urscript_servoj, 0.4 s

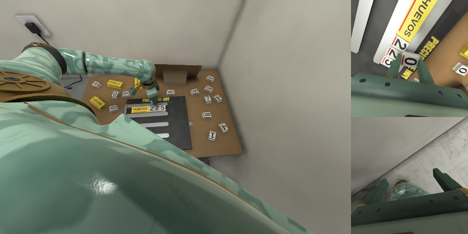R joints -27 5 -10 70 134 58 93, 55 -313 562, -3 -39 -92, -96 -23 14, 110. L joints 50 67 -76 110 89 -84 35, 366 349 863, 0 0 -100, 56 83 0, 39. Torso joints 397. Base. Head 32 63. Camera 100 34 1414, 39 24 -89, 53 -85 0
servoj([-0.4743, 0.0934, -0.1781, 1.2289, 2.3320, 1.0129, 1.6307]) # right
rq_move(0) # right
servoj([0.8701, 1.1747, -1.3217, 1.9155, 1.5453, -1.4599, 0.6047]) # left
rq_move(165) # left
set_torso([0.397])
set_base([0.000, 0.000, 0.0000])
set_head([0.5566, 1.0989])

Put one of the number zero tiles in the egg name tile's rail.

servoj([-0.4744, 0.0930, -0.1782, 1.2286, 2.3309, 1.0121, 1.6321]) # right
servoj([0.9302, 0.9053, -1.3563, 1.8613, 1.5310, -1.6123, 0.5444]) # left
rq_move(188) # left
set_base([0.000, 0.000, -0.0006])
